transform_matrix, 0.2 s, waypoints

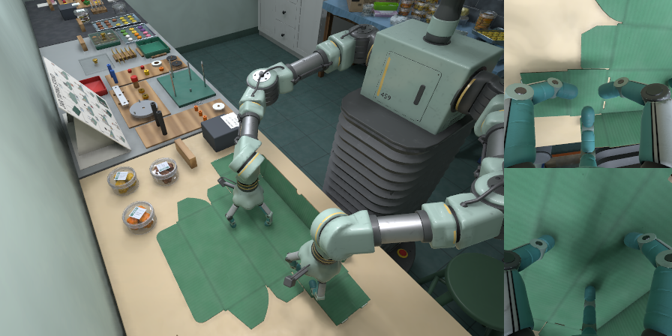R 592 -86 16, 0 0 -100, -100 7 0, 102, tips 0 -56 146, 53 29 145, -50 33 146. L 598 183 80, -1 -15 -99, 50 -85 12, 30, tips 0 23 133, 20 -11 132, -20 -11 132. Base. Camera 898 381 805, -39 -58 -72, -81 58 -2
right matrix: -0.072 -0.997 -0.002 0.592 -0.997 0.072 0.004 -0.086 -0.004 0.003 -1.000 0.016; gripper: 0.102; thumb: 0.000 -0.056 0.146; index: 0.053 0.029 0.145; middle: -0.050 0.033 0.146
left matrix: 0.864 0.504 -0.011 0.598 0.497 -0.855 -0.149 0.183 -0.084 0.123 -0.989 0.080; gripper: 0.030; thumb: 0.000 0.023 0.133; index: 0.020 -0.011 0.132; middle: -0.020 -0.011 0.132
base: 0.000 0.000 0.000

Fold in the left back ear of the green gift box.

right matrix: -0.066 -0.998 -0.017 0.590 -0.998 0.066 0.002 -0.084 -0.001 0.017 -1.000 -0.003; gripper: 0.100; thumb: 0.000 -0.057 0.147; index: 0.048 0.028 0.147; middle: -0.051 0.029 0.147
left matrix: 0.953 0.303 -0.013 0.613 0.296 -0.940 -0.172 0.189 -0.065 0.160 -0.985 0.062; thumb: 0.000 0.022 0.132; index: 0.020 -0.012 0.132; middle: -0.020 -0.012 0.132
